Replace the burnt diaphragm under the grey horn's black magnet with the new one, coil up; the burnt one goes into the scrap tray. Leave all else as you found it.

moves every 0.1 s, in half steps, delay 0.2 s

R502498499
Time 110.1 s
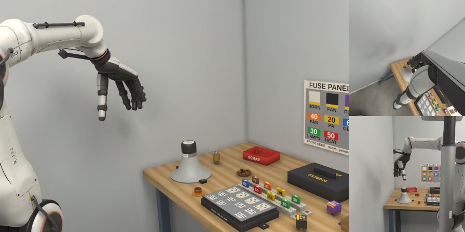C513 R448548529500600501545499589136t521485675i530648677m506649678r482650673l460647646e409499399

hold
Ri501500500m501500500r500485502l500497502
R499500498i503500500m502500500r501441491l502469509
Ri503500500m503500500r502416458l509424494
Rr503430425l510414454
Rr502470440l506446436
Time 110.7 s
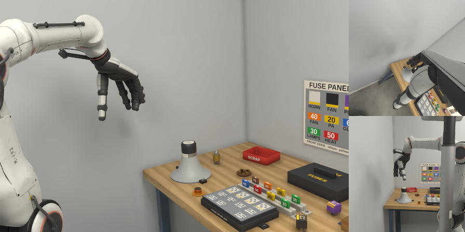C513 R447548529500600500545499589136t521485675i532648677m507649678r483607670l462626654e409499399

Rr501494471l501487452
Ri501500500r501500495l499502479
Rr501500497l501500495
R502494499r500501493l501500495
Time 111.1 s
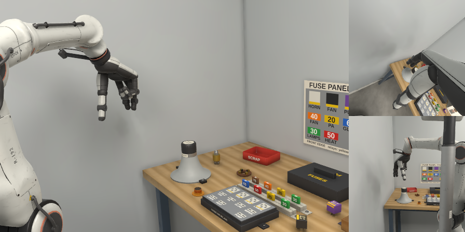C513 R447548529500600501545499589136t521484675i533648677m509649678r485557601l469555591e409499399

R502484499e500486500
R502470499r500500497e500468500
R501458497r500500499e500458500
R501448497e500458500
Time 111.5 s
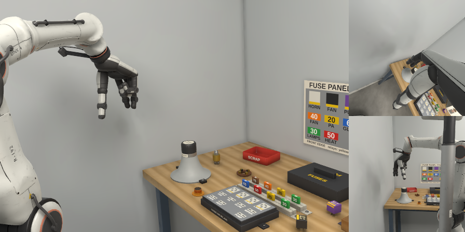C513 R448546529500600501545499589136t521484675i534648677m509649678r486557594l470555585e409499399

R499448498e501460502
R500454500e501460502
R502464499e500460500
R502460499e500458500
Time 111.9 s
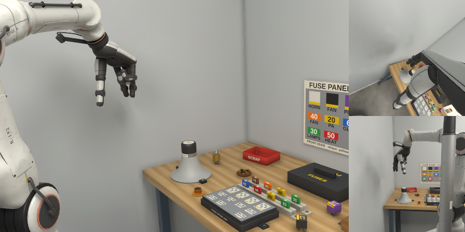C513 R447535529500600501545499589136t521484675i534648677m509649678r486557594l470555584e409490399

R501458497e500458500
R501458497e500458500
R502458499e500458500
R500456500e500458500
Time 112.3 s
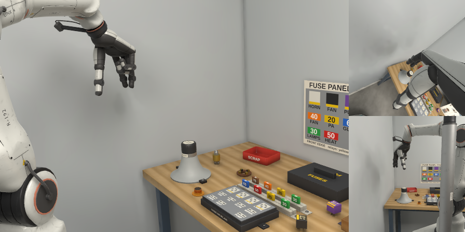C513 R447527529500600500545499589136t521484675i534648677m509649678r486557594l470555584e409481399

R500462500e500460500
R501472497e499460498
R501486497e499474498
hold
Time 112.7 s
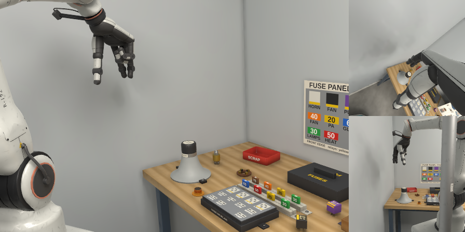C513 R447518529500600501545499589136t521484675i534648677m509649678r486557594l470555584e409472399

hold
hold
hold
R502498499
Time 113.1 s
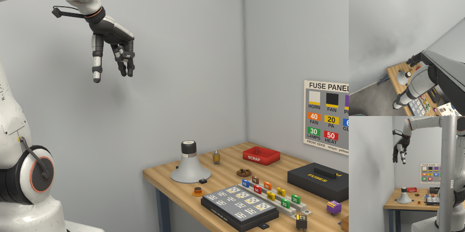C513 R447518529500600500545499589136t521484675i534648677m509649678r486557594l470555584e409468399

B506496500
B518488500
B531480500
B539474500
B540473499
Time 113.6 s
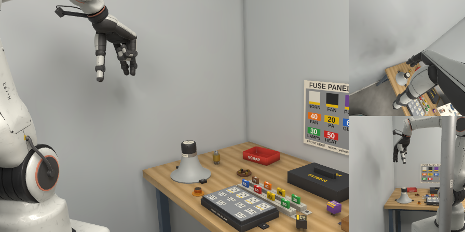C513 R450517530501600501545499589136t521484675i534648677m509649678r486557594l470555584e412469400

B533478499
B522486500
hold
hold
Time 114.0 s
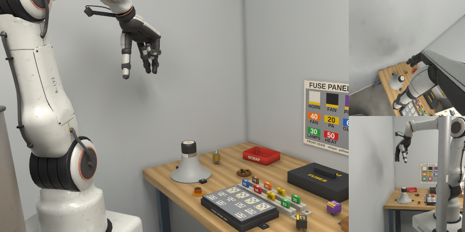C513 R470518542500600500545500589136t521484675i534648677m509649678r486557594l470555584e429468410

hold
hold
hold
hold
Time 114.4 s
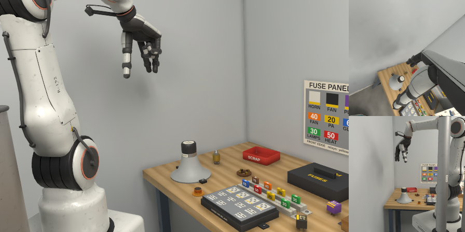C513 R469517542500600501545499589136t521484675i534648677m509649678r486557594l470555584e430469411

hold
R504498500498510501500t500501500i500497501m500499500
R509498504497520502500t500506501i500490501m500493500
R518500511495538503500t500511501i500486501m500488500
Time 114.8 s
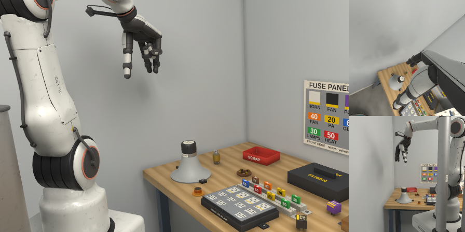C513 R470517542500600500546500589136t521484675i534648677m509649678r486557594l470555584e431468411

R527502515492556507500t500515501i500488500m500488500
R531504519492570507500t500513500i500490499m500488500
R534508520492576507500t500512500i500489500m500488500
R535516517493578508500t500513500i500488500m500488500
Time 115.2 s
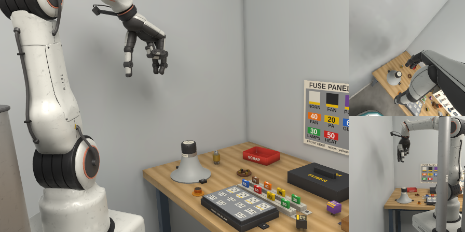C513 R474518544495600497573505569114t522498677i534632678m509636678r486557594l470555584e433467418

R537524516495580507500t500513500i500487500m500488500
R535534517497580506500t500512500i500490500m500488500
R533540518496578505500t500503500i500495500m500495500
R534550515498578504500t500503500i500498500m500495500
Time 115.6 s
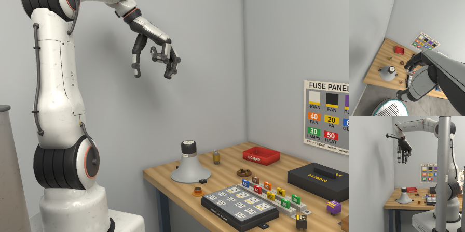C513 R481522548487599499598513516083t522514677i534617678m509621678r486557594l470555584e437467435

R534558515499580503500i500498500m500498500
R533566514498580501500t500514499i499493499m500493499r500500497l501501498
R531572514498578501500t500501500i500499500m500499500r500499500l501500500
R531576514498578501500t500499500i500502500r500500501
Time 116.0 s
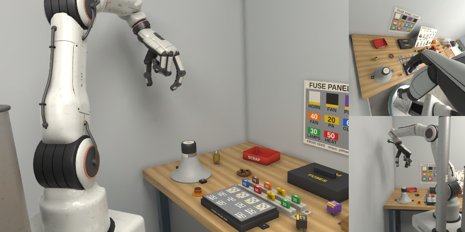C513 R488533552486599508589516458073t522519677i534613678m509615678r486557594l470555584e441472454

R533574514498578501500m500502500
R531574514498578501500
R529572515498578501500
R529574515500578500500
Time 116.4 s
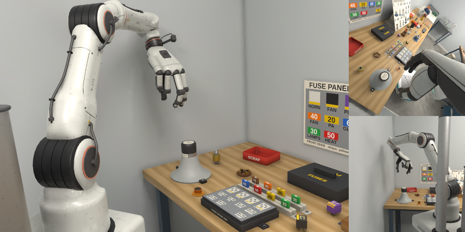C513 R494547556491599513556516419071t522520676i534613678m509614678r486557594l470555584e448481472

R529572515501578502500
R529570515501576502500
R529566515503570501500
R524556514503560501500
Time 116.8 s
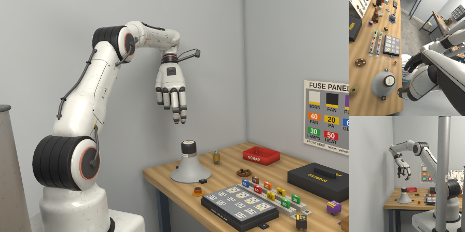C513 R502565561501599515493515401072t522520676i534613678m509614677r486557594l470555584e458495487

R519542510503548501500
R513526506503532501500
R508514502503518501500
R504504500503508501500
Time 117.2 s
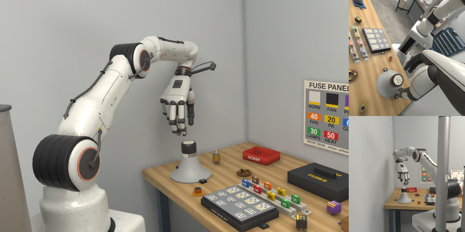C513 R507577563508599513453515413072t522520676i534613678m509614677r486557594l470555584e467507493

hold
hold
hold
hold
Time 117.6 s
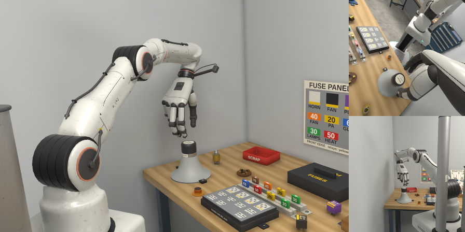C513 R508578564508599513448515416072t522520676i534613678m509614677r486557594l470555584e469508494

hold
R498498497
R497496495
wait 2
R501498497
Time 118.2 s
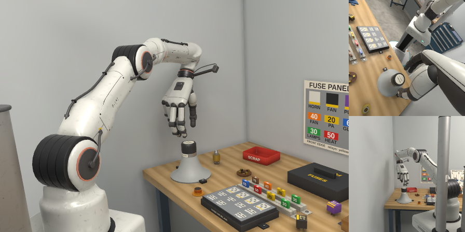C513 R507578564508599513448516416072t522520676i534613678m509614677r486557594l470555584e468508493

hold
R501504497t500504500i500496500m500496500
R501514497
R502530495t500501500i500500501m500501500
R503548494t500509499i500497500m500497500r500500498l500500499
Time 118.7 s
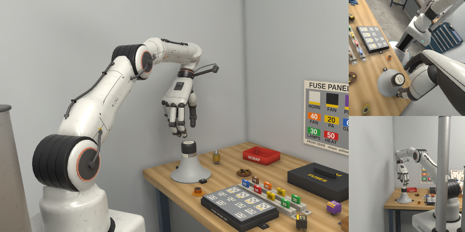C513 R507579564508599513448516416068t522522676i534611678m509612677r486557594l470555584e468508493

R503554494499500498500t500501500i500498500m500498500r500500499l500500501
R500550496t500507499i500495499m500496499r500500499l500500499
R498538497t500497501i500501500m500500501r500500501l500500501
R500526496i500501500
